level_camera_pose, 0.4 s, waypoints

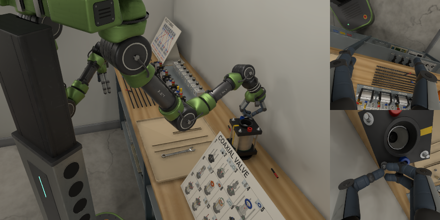R 409 743 1081, 0 100 2, -100 0 5, 1, tips 0 -10 130, 12 11 132, -12 5 129. L -339 740 1368, 0 100 0, -46 0 89, 126, tips 0 75 145, 12 -74 147, -12 -74 147. Base. Camera 1780, 0 55 83, 100 -1 0
R602686520500600502400500505001t500500500i500500500m500500500 L415685592500600500454500589126t500500500i500500500m500500500 B500500500

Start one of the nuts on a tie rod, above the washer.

R603686520501600501426499567000t500504498i500494497
